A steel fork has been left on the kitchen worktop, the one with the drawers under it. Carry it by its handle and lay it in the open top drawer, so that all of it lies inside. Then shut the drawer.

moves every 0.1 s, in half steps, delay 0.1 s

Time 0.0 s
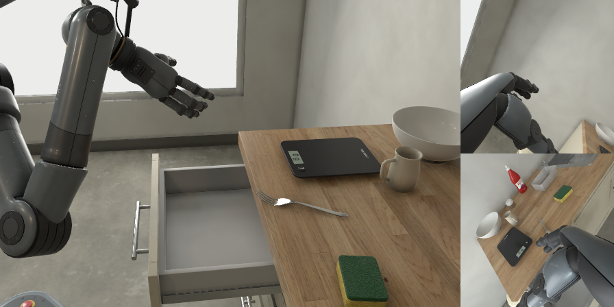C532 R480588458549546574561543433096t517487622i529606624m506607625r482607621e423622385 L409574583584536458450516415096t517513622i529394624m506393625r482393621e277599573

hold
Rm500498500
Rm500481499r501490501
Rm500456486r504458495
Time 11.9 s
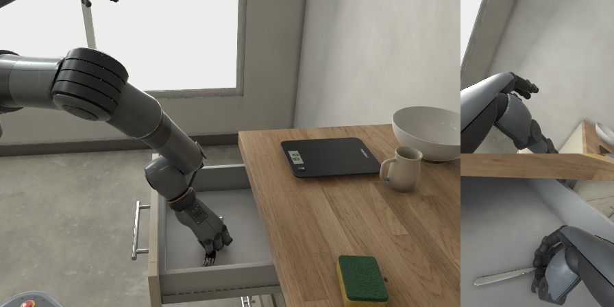C532 R494685446514595528569511429000t515537606i525554608m506544570r487541563e450568402 L409574583584536458450516415096t517513622i529394624m506393625r482393621e277599573

Rt501490503i501511500m500500502r500500502
Rt503487501i502515500m500500503r500499503
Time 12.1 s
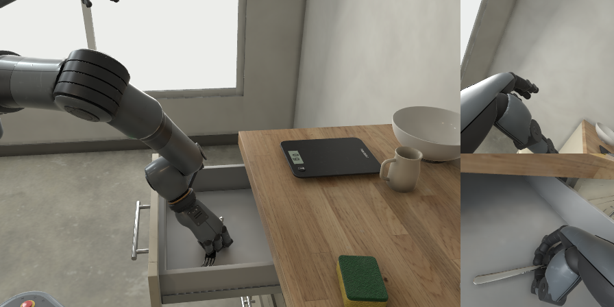C532 R495686446514595528569511429000t515535607i525556609m506544570r487541563e450568402 L409574583584536458450516415096t517513622i529394624m506393625r482393621e277599573

R500500500t503486501i502515500m500500503
Rt502492500i501510500m500500502r500500502
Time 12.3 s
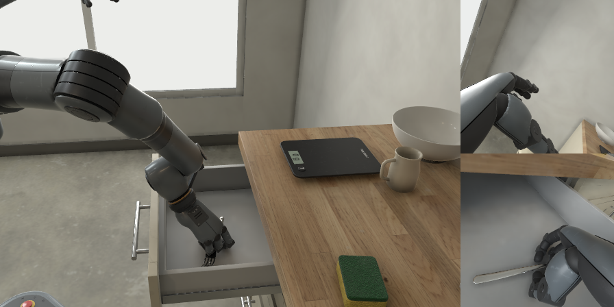C532 R494686446514595528569511429013t517526608i526566608m506544573r487540565e450568402 L409574583584536458450516415096t517513622i529394624m506393625r482393621e277599573

R500492500t500501500m500500502
R500474500i500502500m500500502r500500501
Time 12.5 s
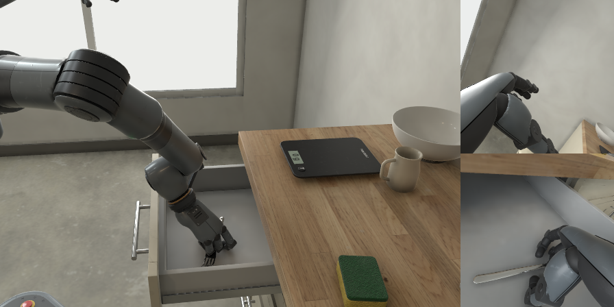C532 R494686446514595528569511429021t518521608i526572608m506544574r487540566e450568401 L409574583584536458450516415096t517513622i529394624m506393625r482393621e277599573

R502450501t499504500i499496501
R500428500i500494501
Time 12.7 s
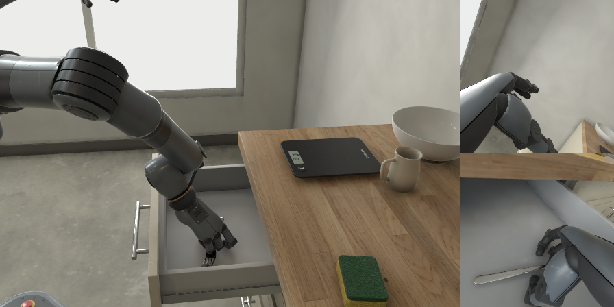C532 R495682446514595528569511429018t517524608i526573608m506544575r487540566e448564400 L409574583584536458450516415096t517513622i529394624m506393625r482393621e277599573

R499410502
R497400501
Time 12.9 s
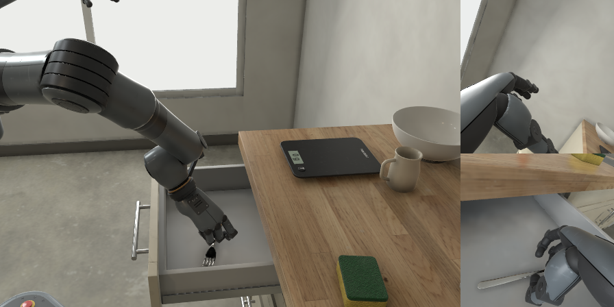C532 R495673446514595528569511429015t517525608i526569609m506544575r487540566e443559396 L409574583584536458450516415096t517513622i529394624m506393625r482393621e277599573

R486400513498500499500
R468410530495498497500e461474475
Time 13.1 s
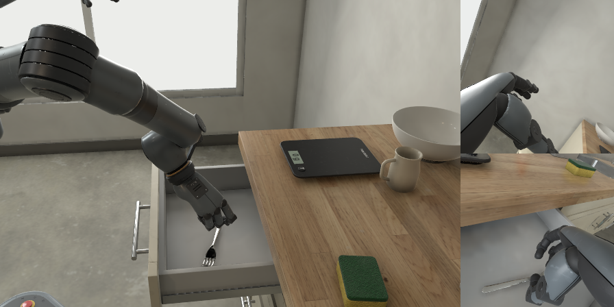C532 R494662447514595528569510429014t517525608i526568609m506544575r487540566e438553393 L409574583584536458450516415096t517513622i529394624m506393625r482393621e277599573

R448436549494498494500
R432468563492496493500
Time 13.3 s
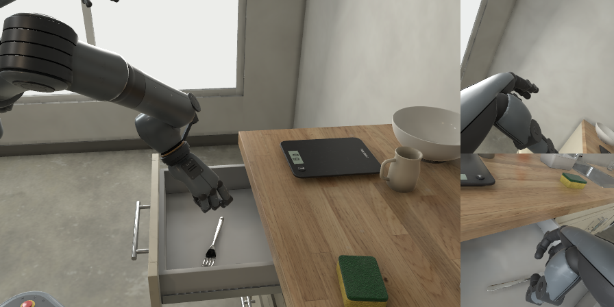C532 R490652451515595526570508429013t517525608i526568609m506544575r487540566e435552392 L409574582584536458450516415096t517513622i529394624m506393625r482393621e277599573

R423492572490496493500
R421502575489496492500
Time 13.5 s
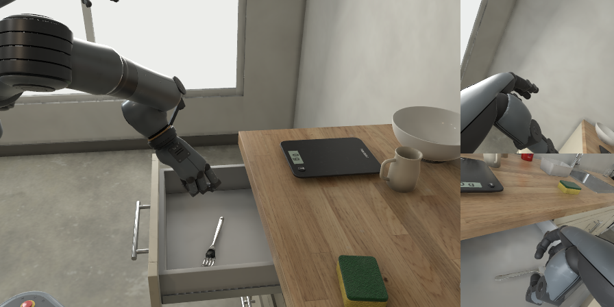C532 R481650458518596523571503430013t517525608i526568609m506544575r487540566e440555395 L409574582584536458450516415096t517513622i529394624m506393625r482393621e277599573

R419506574489496492500
R417506574490496493500
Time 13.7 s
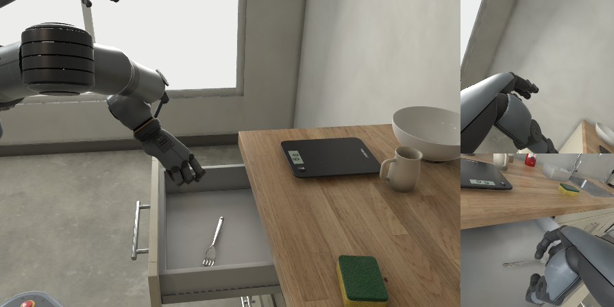C532 R472650466521596519572498431013t517525608i526568609m506544575r487540566e448561401 L409574583584536458451516415096t517513622i529394624m506393625r482393621e277599573

R419506574491496491500
R417506574490496490500e564576616
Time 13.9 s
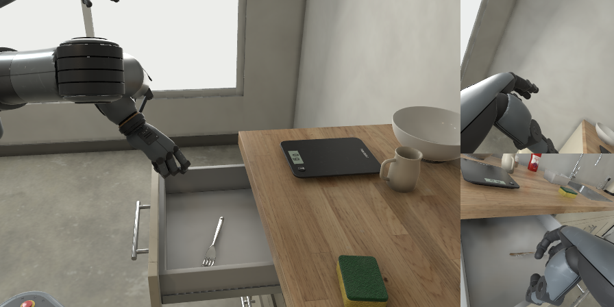C532 R463651474523596516573494432013t517525608i526568609m506544575r487540566e456569411 L409574583584536458451516415096t517513622i529394624m506393625r482393621e277599573

R424506570489496492500e549566624
R430506562489496494500e530536630
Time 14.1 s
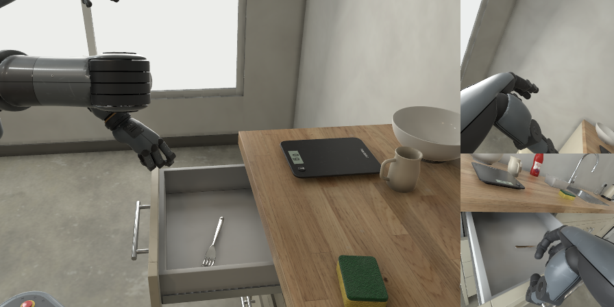C532 R455651481527596513574488434013t517525608i526568609m506544575r487540566e461577426 L409574582584536458451516415096t517513622i529394624m506393625r482393621e277599573

R435506558492496493500e514498644
R435514558492496493500e493484660
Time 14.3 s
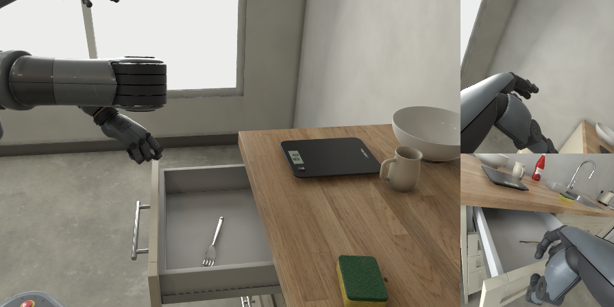C532 R447652488529595509575484435013t517525608i526568609m506544575r487540566e463577441 L409574583584536458451516415096t517513622i529394624m506393625r482393621e277599573

R432526559490498493500e474492666
R446550550492498493500e464502642
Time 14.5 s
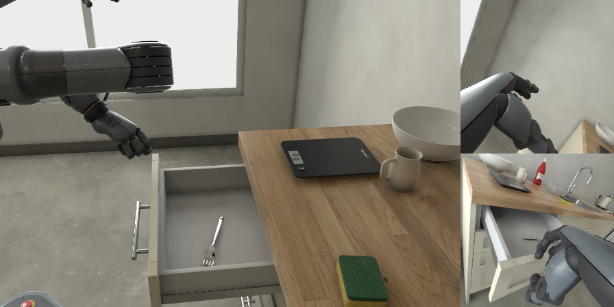C532 R440654494532595507575480437013t517525608i526568609m506544575r487540566e460576460 L409574582584536458451516415096t517513622i529394624m506393625r482393621e277599573

R466574534e459510610
R485586515497498501500e466520575
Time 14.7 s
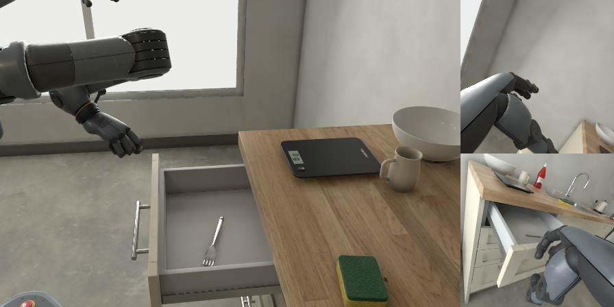C532 R434660500534594504574476438013t517525608i526568609m506544575r487540566e456577473 L409574583584536458451516415096t517513622i529394624m506393625r482393621e276598573

R498588504e481538540
R503588499
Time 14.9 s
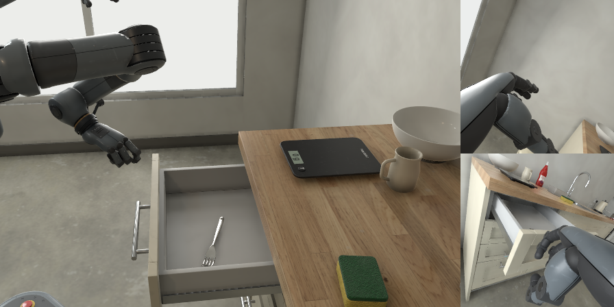C532 R433670501535594504575475438013t517525608i526568609m506544575r487540566e453581478 L409574583584536458450516415096t517513622i529394624m506393625r482393621e277599573

R504586497502500501500
R515570501
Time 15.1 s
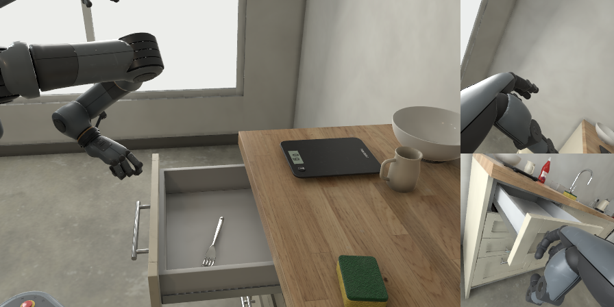C532 R434680501534594504575475438013t517525608i526568609m506544575r487540566e452588479 L409574582584536458450516415096t517513622i529394624m506393625r482393621e277599573

R532550504
R543528505
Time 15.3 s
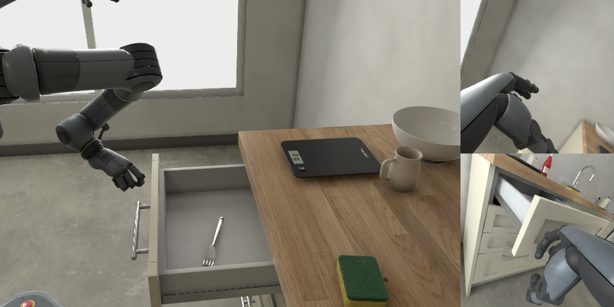C532 R436687501534594504574475438013t517525608i526568609m506544575r487540566e451591479 L409574583584536458450516415096t517513622i529394624m506393625r482393621e277599573

R549508506
R561500508501498498500
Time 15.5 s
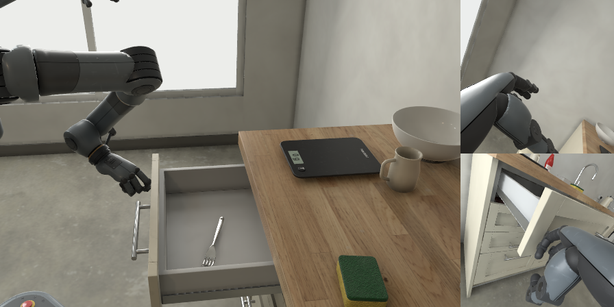C532 R441690501534594504575476438013t517525608i526567609m506544575r487540566e452590478 L409574583584536458450516415096t517513622i529394624m506393625r482393621e277599573

R580500511502498496500
R591500513502500496500i500501500
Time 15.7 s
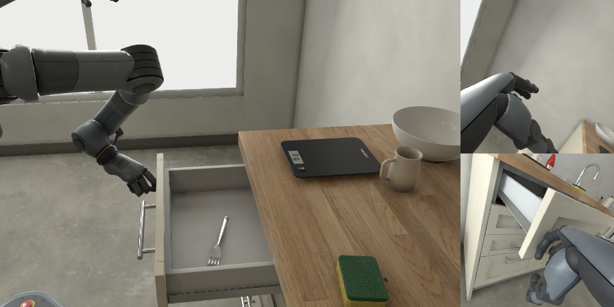C532 R448690502536593505574475438013t517525608i526566609m506544575r487540566e454588475 L408574582584536458451516415096t517513622i529394624m506393625r482393621e277599573

R598500512500500496500
R598498512500498496500
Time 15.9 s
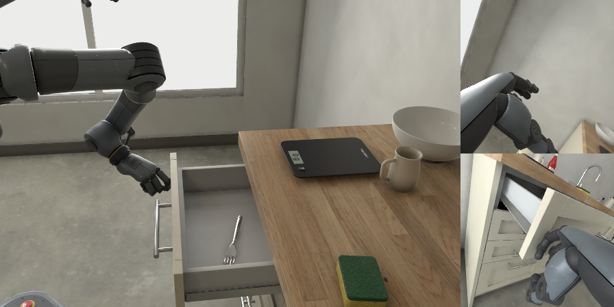C532 R458690504537593505574474438013t517526608i526566609m506544575r487540566e455586473 L409574583584536458450516415096t517513622i529394624m506393625r482393621e277599573

R598498512500498496500
R598498512500500496500i500502500
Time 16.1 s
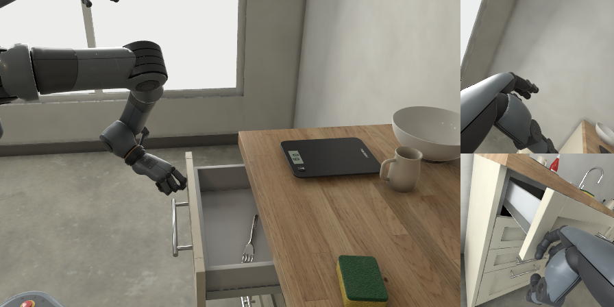C532 R468690505539592505573472438013t517525608i526566609m506544575r487540566e456585471 L409574583584536458450516415096t517513622i529394624m506393625r482393621e277599573

R600498513500500496500
R600500513500498496500
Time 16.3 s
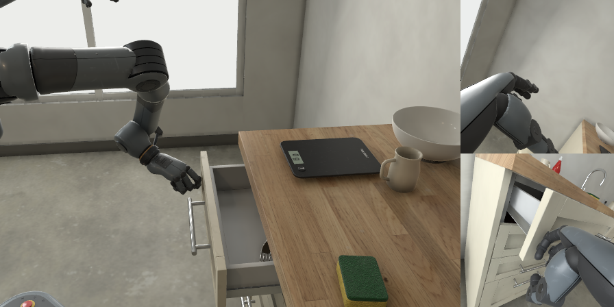C532 R479690506541591505573471438013t517525608i526566609m506544575r487540566e457585470 L409574583584536458451516415096t517513622i529394624m506393625r482393621e277599573

R598500512501498494500
R592498511i500502500
